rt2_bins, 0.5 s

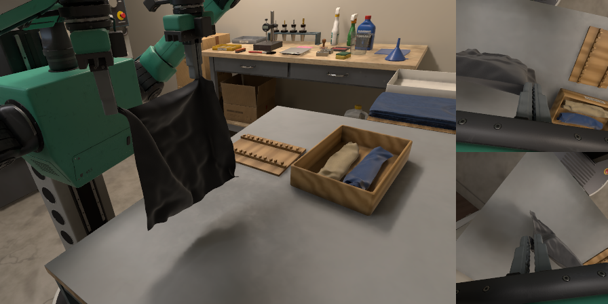R 419 -173 358, 0 -1 -100, -74 67 -1, 8. L 436 57 359, 0 0 -100, 10 99 0, 2. Base. Camera 830 -488 514, -45 76 -48, 87 48 -6

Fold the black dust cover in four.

0 128 128 128 128 128 128 243 128 128 128 128 128 128 253 128 128 128
